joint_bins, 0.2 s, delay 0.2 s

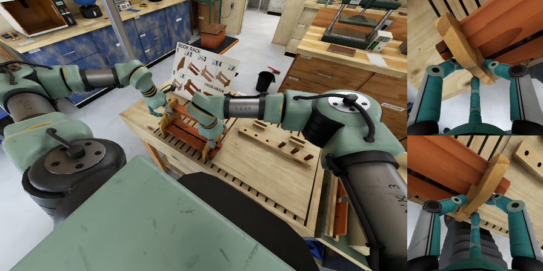R joints 92 -20 -103 89 -138 100 -10, 396 208 128, 33 1 -94, 1 -100 0, 35, tips 0 -25 147, 22 12 146, -22 13 147. L joints 69 91 -81 117 -125 77 -81, 390 489 120, 27 0 -96, 1 -100 0, 34, tips 0 24 146, 22 -12 147, -22 -13 147. Torso joints 486. Base. Camera 86 46 612, 48 33 -81, 57 -82 0

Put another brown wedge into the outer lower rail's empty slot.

128 150 137 145 130 128 139 31 128 134 125 120 123 124 136 124 124 135 133 140 133 131 148 118 89 128 133 128 132 126 128 124 126 128 128 128 128 128
